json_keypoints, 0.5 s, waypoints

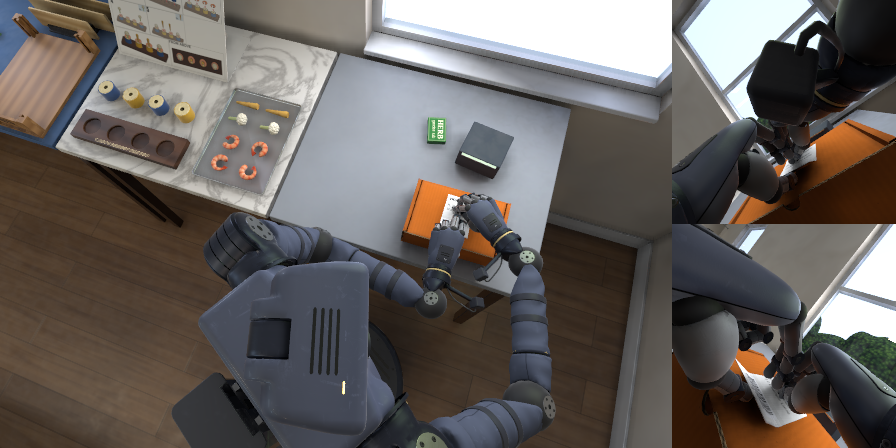R 559 78 934, 10 64 -76, 11 75 65, 0, tips 13 49 121, 21 51 126, 4 53 126, -12 51 122, -27 52 110. L 511 45 946, 64 39 -67, -57 -35 -75, 17, tips 14 -29 124, 24 -61 125, 6 -61 125, -10 -40 63, -22 -40 56. Base. Camera 94 -93 2010, 17 31 -94, 77 -64 -7
{"right": {"points": [547.5, 1.0, 1025.0, 558.2, 70.2, 927.0, 560.5, 85.3, 940.0], "thumb": [12.7, 49.0, 121.4], "index": [21.4, 50.9, 125.8], "middle": [3.5, 52.8, 126.2], "ring": [-12.4, 50.5, 122.0], "little": [-27.1, 52.4, 109.6]}, "left": {"points": [434.1, -1.4, 1025.9, 500.1, 38.7, 932.2, 521.1, 51.7, 959.9], "thumb": [14.2, -29.2, 124.0], "index": [23.5, -61.1, 125.4], "middle": [6.3, -61.3, 125.3], "ring": [-10.1, -40.2, 63.4], "little": [-22.0, -39.7, 55.9]}, "base": [0.0, 0.0, 0.000]}

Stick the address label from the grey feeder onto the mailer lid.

{"right": {"points": [548.6, 1.2, 1020.1, 559.2, 69.9, 921.8, 561.6, 85.0, 934.7], "thumb": [15.6, 47.9, 122.2], "index": [20.5, 43.3, 123.5], "middle": [4.3, 49.6, 124.1], "ring": [-12.4, 46.5, 122.0], "little": [-27.1, 48.4, 109.6]}, "left": {"points": [437.3, -0.1, 1029.8, 502.7, 40.0, 935.7, 523.7, 52.8, 962.9], "thumb": [16.3, -30.2, 124.6], "index": [23.2, -61.5, 125.4], "middle": [6.3, -61.0, 125.4], "ring": [-10.1, -40.2, 65.8], "little": [-21.7, -39.7, 59.3]}}
